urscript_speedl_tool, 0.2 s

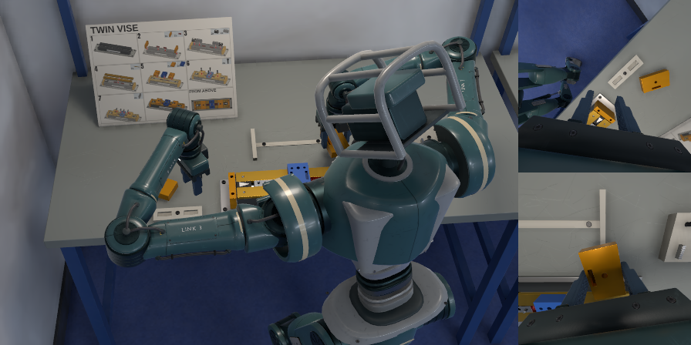R 204 1326 1276, 1 100 1, 95 -1 30, 56. L -171 1231 1040, 1 100 1, -57 0 82, 39. Base. Camera 1409, 0 75 66, 100 1 0

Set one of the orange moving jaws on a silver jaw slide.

speedl(in_tool([-0.230, -0.092, -0.041, 0.01, -0.02, 0.54]), a=5) # right
rq_move(151) # right
speedl(in_tool([0.000, 0.000, 0.000, 0.00, 0.00, 0.00]), a=5) # left
rq_move(165) # left
set_base([0.000, 0.000, 0.00])
